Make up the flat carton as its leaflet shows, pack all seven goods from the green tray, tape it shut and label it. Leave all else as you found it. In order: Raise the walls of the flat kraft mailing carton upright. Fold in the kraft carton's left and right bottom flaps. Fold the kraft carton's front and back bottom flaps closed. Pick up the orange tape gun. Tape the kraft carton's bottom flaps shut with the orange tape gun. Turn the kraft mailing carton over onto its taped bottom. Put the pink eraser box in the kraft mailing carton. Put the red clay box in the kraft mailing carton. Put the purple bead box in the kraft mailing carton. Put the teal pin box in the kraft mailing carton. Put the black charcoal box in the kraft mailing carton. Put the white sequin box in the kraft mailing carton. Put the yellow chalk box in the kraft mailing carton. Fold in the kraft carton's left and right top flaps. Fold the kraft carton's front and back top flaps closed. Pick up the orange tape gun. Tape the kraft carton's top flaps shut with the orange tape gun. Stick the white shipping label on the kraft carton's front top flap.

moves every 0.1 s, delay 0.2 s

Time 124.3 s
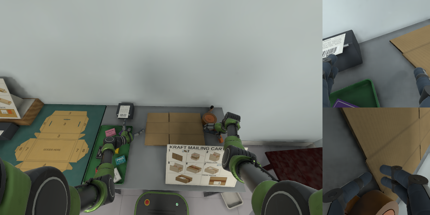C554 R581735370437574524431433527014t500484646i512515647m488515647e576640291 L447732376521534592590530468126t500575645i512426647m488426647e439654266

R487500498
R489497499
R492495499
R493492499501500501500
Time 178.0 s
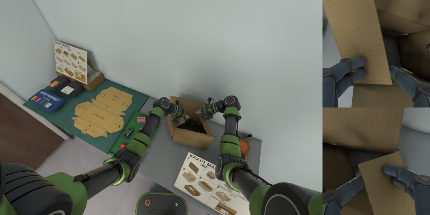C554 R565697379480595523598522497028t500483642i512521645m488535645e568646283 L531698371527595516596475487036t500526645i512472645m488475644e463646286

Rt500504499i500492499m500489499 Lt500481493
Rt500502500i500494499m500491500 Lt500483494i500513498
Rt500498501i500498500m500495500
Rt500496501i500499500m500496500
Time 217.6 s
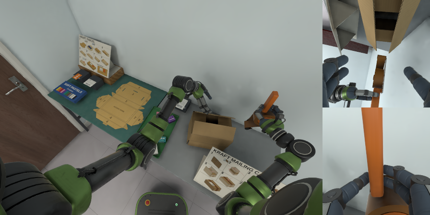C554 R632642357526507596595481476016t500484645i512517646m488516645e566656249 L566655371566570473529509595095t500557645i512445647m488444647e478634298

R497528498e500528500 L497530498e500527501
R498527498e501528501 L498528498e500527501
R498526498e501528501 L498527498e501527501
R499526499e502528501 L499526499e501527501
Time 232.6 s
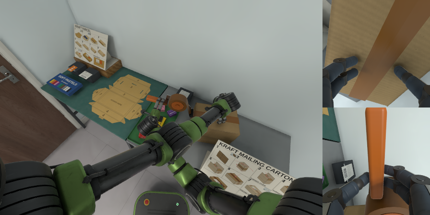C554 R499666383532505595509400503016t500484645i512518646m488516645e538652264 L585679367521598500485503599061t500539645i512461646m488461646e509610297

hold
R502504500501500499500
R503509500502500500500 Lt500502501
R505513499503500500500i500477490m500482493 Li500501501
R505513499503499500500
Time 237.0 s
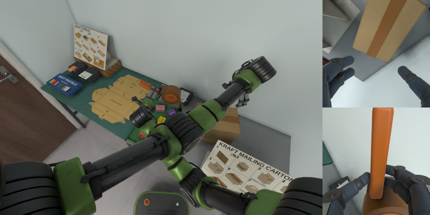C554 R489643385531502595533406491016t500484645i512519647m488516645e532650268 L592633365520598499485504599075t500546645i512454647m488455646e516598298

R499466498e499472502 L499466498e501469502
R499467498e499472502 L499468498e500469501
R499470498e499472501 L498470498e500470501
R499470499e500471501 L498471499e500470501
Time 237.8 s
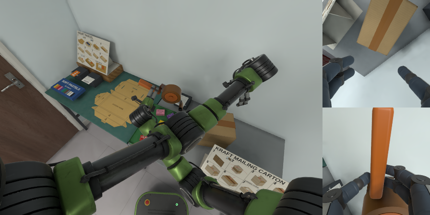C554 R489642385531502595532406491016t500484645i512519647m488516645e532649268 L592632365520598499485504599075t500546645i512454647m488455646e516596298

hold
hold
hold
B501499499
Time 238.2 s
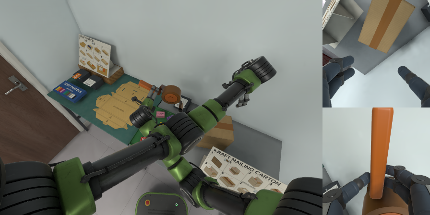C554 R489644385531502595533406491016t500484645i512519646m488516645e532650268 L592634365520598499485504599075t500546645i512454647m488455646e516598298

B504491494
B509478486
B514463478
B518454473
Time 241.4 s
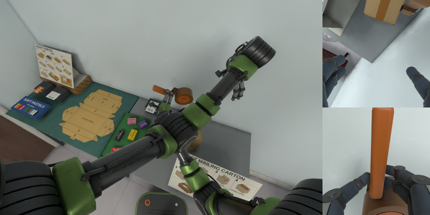C554 R512654387518498598536407492016t500484645i512518646m488516646e547655255 L574617367516599501479503598105t500562646i512440647m488440647e510604300

R556516495500496502500 L424522500501490505500
R558515493499497503500 L425528498502490504500
R560514491498498504500 L426532497502489502500
R562513490498498505500 L427535496502489501500
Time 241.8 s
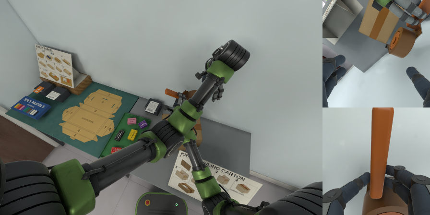C554 R530660386513499599539408494016t500484645i512518646m488516646e554656247 L550622367511599503469500595105t500562646i512440647m488440647e500618299

R562512488497498505500 L428537494502489500500
R562511487497499506500t500526487m500483493 L429538493502489500500
R562509486497499507500 L430539492502488499500
R563509485497499508500 L431539491501487499500
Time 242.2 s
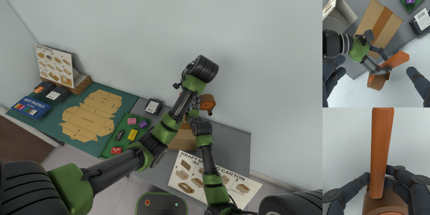C554 R548664384511502599545411497016t500484645i512518646m488516646e555657242 L530633366510599506459498591105t500562646i512440647m488440647e489629296

R563508484497498508500 L431539490501487499500
R563508483497498509500 L432539490500486499500
R563507482497498509500 L432540489500486499500
R563506481498498510500 L432540488500486499500
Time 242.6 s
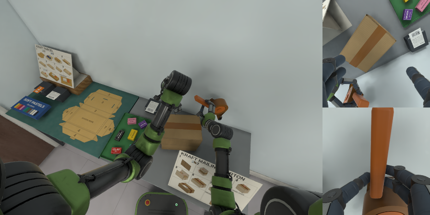C554 R571668379508508599555416502016t500484645i512518646m488516646e555657240 L506647364510599509445498583105t500562646i512440647m488440647e471644286

R563506480498497510500 L432540488500486499500
R562506480499497511500 L433540487500485499500
R562505479499496511500 L433539487500485498500
R562505479500496511500 L434539486500485498500
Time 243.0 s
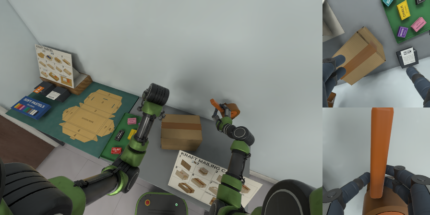C554 R589671374504511599563423506016t500484645i512518646m488516646e556657243 L487659361510599511434499575105t500562646i512440647m488440647e462650278

R562505479500496511500 L435539486500485499500
R561505478500496512500 L436539486500485499500
R559504478500497512500 L437538486500485499500
R557504478500497511500 L438536486500485499500
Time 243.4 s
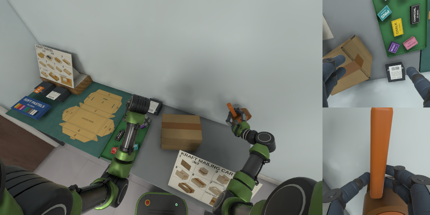C554 R609673368498512599573432510016t500484645i512518646m488516646e563656250 L466671357511599512422501563105t500562646i512440647m488440647e452654266

R554503479500497511500 L440535486500485499500
R552503479500497510500 L443533486501486499500
R549502480500497510500 L446532487501487499500
R545502481500497509500 L449530488501488499500
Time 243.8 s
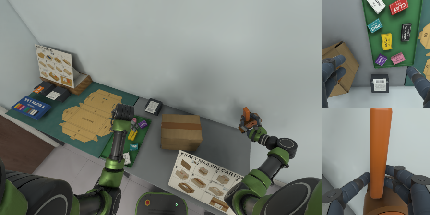C554 R629675361491512599582444514016t500484645i512518646m488516646e578652258 L444685352510598514412502547105t500562646i512440647m488440647e446656254

R540501482500498508500 L453527488501489499500
R537500483500498508500 L457525489501489499500
R533500484499499507500 L460523489501490499500
R529499486499499506500 L464521491501491499500
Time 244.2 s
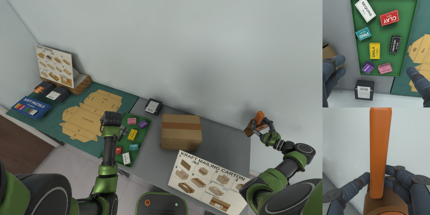C554 R642676356488511599586452516016t500484645i512518646m488516646e588649261 L431693349510598516407503537105t500562646i512440647m488440647e445657250

R520499490 L474515493501494500500
R510498494500500502500
R503498497
hold
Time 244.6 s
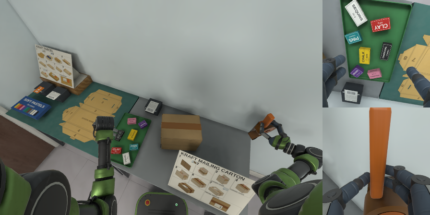C554 R651677352486511598589459517016t500484645i512518646m488516646e598643263 L420699347510598518404504529105t500562646i512440647m488440647e445657247

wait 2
Ri500474487m500482492
R499498499500499500500
R498498499 L498500499
hold
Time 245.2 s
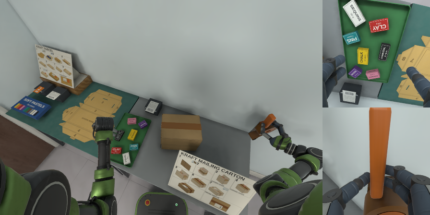C554 R652677352486511598590460517016t500484645i512518646m488516646e600643263 L420699347509598518404503528105t500562646i512440647m488440647e445657247

hold
hold
R486510500502497491500
R476522501503494484500
R467533502503491477500
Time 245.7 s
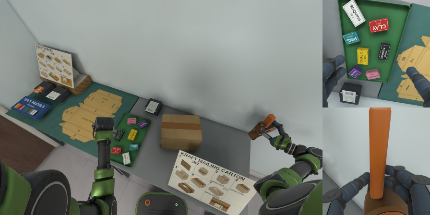C554 R651677352485511598590460518016t500484645i512518646m488516646e600642264 L420700347509598518404503528105t500562646i512440647m488440647e445657247

R465537501504490475500
R467541499505489474500
R470544496507489475500
R474545494508489475500
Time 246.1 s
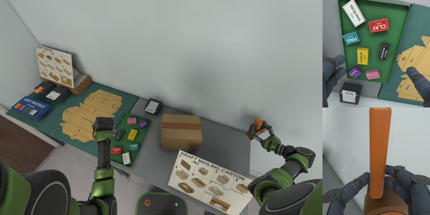C554 R642687353478511597576440524016t500484645i512518646m488516646e595645263 L420700347509598518404503528105t500562646i512440647m488440647e445657247

R475546493508488475500 L499499499
R474546493506487473500
R473545493504486471500
R473543493502485470500
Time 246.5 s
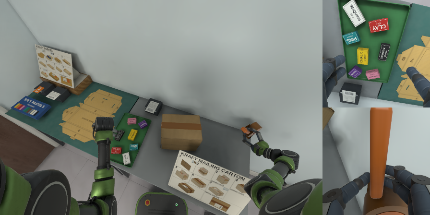C554 R633702352469510595554420526016t500484645i512518646m488515646e593646263 L420700347509598518404503528105t500562646i512440647m488440647e445657247

R473543493501485469500
R478544490501484469500
R483545487502483469500
R489544485502481469500
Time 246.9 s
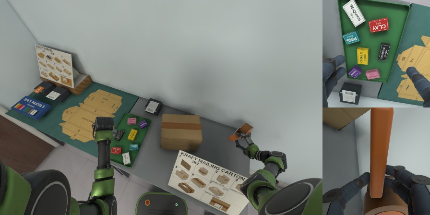C554 R625717350458519589522407530016t500484645i512518646m488515646e590647264 L420699347509598518404504528105t500562646i512440647m488440647e445657247

R493542485501480470500
R496533486498478472500
R498524487494477473500 L499500499
R500515488491477474500
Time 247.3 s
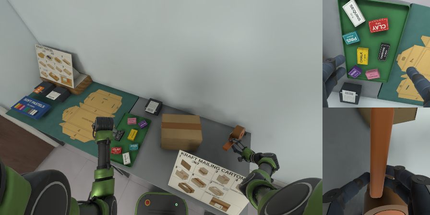C554 R621732345449533579484406529016t500484645i512518646m488516646e589647265 L420699347509598518404504528105t500562646i512440647m488440647e445657247

R503510488489477474500
R505508489489477474500
R508507490490476474500
R510507491491476474500
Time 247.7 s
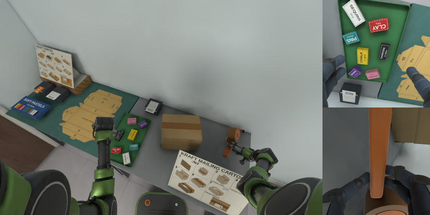C554 R622739340443559558447420529016t500484645i512518646m488516646e586648267 L420700347509598518404503528105t500562646i512440647m488440647e445657247

R512507492491477474500
R511506494491479472500
R510504495491480472500
R508503497492482472500
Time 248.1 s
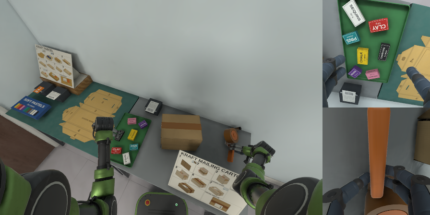C554 R626743337451579536420442519016t500484645i512518646m488516646e583649267 L420700347509598518404503528105t500562646i512440647m488440647e445657247

R508503499494484475500
R506503499496487478500
R507503500497489481500
R506503500498491483500
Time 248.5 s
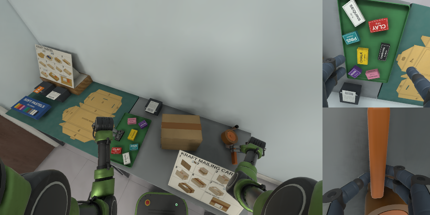C554 R629744337469592523406467508016t500484645i512518646m488516646e578651266 L420700347509598518404504528105t500562646i512440647m488440647e445657247

R506503501498491484500t500525488m500480491
R506503500498491485500
R505503500498491486500
R503502500499494490500
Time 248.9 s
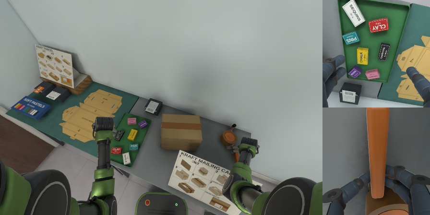C554 R632746337486597518401486498016t500484645i512518646m488516646e574652265 L420700347509598518404504528105t500562646i512440647m488440647e445657247

hold
hold
R500500499
hold
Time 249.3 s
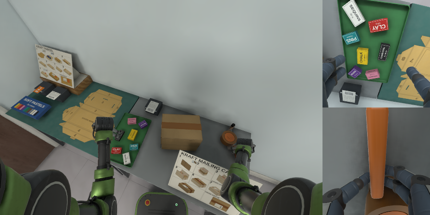C554 R633747337495599516400497492016t500484645i512518646m488516646e572652264 L420700347509598518404504528105t500562646i512440647m488440647e445657247

hold
R500498499500500499500
hold
hold
hold
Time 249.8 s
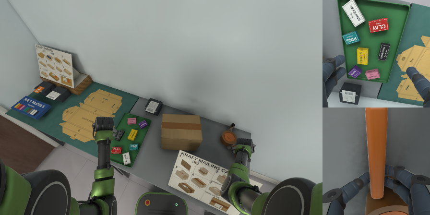C554 R633747337495599516400497491016t500484645i512518646m488516646e572652264 L420700347509598518404504528105t500562646i512440647m488440647e445657247

R499500499500500501500t500516494i500484494m500488496
Rt500503499i500497499m500498499
Rt500499500i500501500m500501500
R499501498t500498500i500502500m500502500
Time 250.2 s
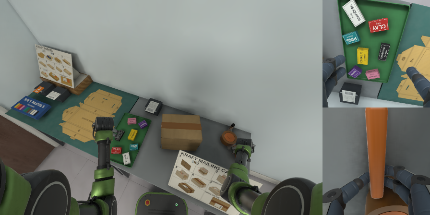C554 R633747337496599516400497492017t500483645i512518646m488517646e572653264 L420700347509598518404504528105t500562646i512440647m488440647e445657247

Rt500497500i500503500m500503500
Rt500493500i500506500m500506500
Rt500483499i500515500m500515500
Rt500485500i500512500
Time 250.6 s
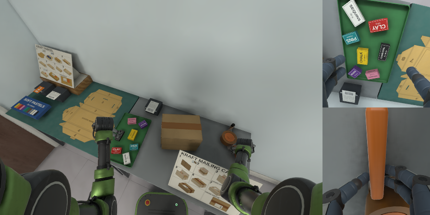C554 R633747337495599516400496492022t500480645i512521646m488519646e572652264 L420700347509598518404504528105t500562646i512440647m488440647e445657247

Rt500490500
Ri500503500
hold
hold
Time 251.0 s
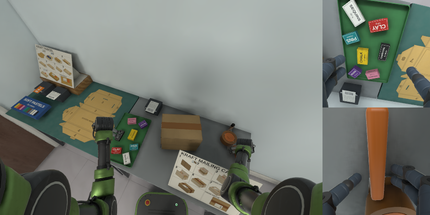C554 R633747337495599516400496492051t500465645i512533646m488533646e572652264 L420700347509598518404504528105t500562646i512440647m488440647e445657247

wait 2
R500498499
hold
R500498499
R500498499
R500494498
R500486497
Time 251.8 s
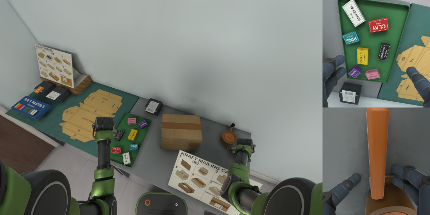C554 R633747337495599516400496492051t500465645i512533646m488534646e572653264 L420700347509598518404504528105t500562646i512440647m488440647e445657247

R500476495
R501464493
R501462493
R501471494
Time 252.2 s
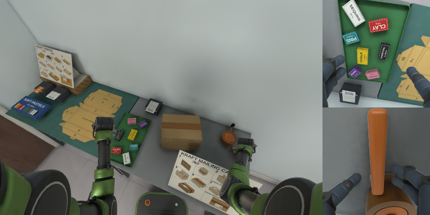C554 R633743336495599516400497492051t500465645i512533646m488534646e571653262 L420700347509598518404504528105t500562646i512440647m488440647e445657247

hold
hold
hold
hold
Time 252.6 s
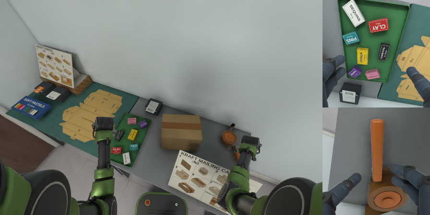C554 R634734335495599516400497492051t500465645i512533646m488534646e568654258 L420700347509598518404504528105t500562646i512440647m488440647e445657247

hold
hold
hold
R501500499
hold
